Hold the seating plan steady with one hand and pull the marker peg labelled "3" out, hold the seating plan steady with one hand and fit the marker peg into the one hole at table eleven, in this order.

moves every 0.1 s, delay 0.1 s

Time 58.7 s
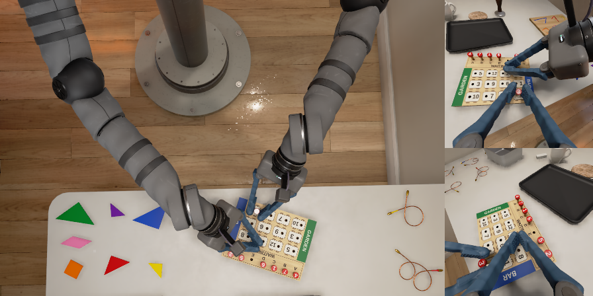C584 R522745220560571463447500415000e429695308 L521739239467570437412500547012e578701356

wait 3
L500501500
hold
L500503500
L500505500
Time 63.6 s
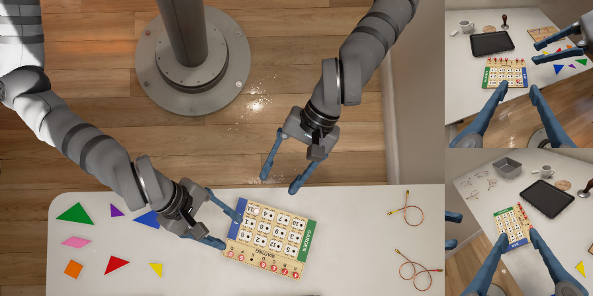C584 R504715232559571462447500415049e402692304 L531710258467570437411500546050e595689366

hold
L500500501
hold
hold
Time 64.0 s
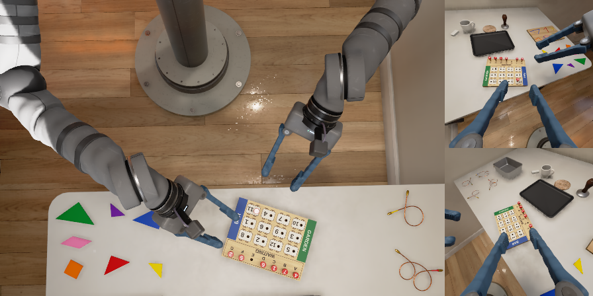C584 R503714232560571463447500415049e400692304 L531709259467570437411500546050e597689367

hold
hold
hold
hold
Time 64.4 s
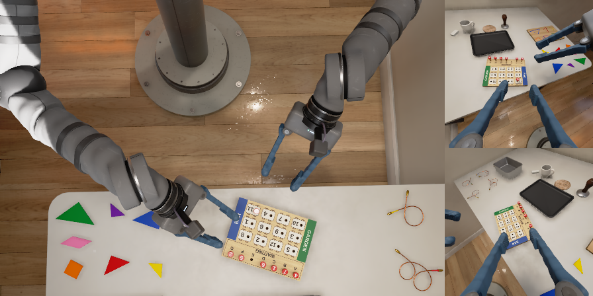C584 R503714232560571463447500415049e400692304 L531709259467570437411500547050e597689367

hold
hold
hold
hold
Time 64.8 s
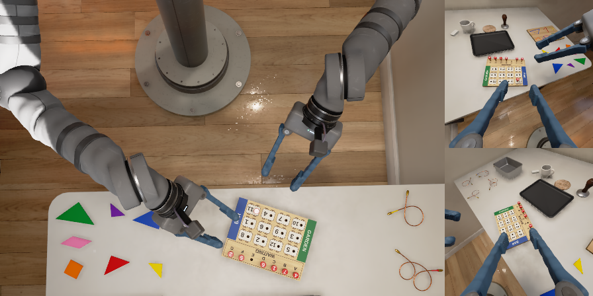C584 R503714232560571463447500415049e400692304 L531709259467570437411500547050e597689367

done
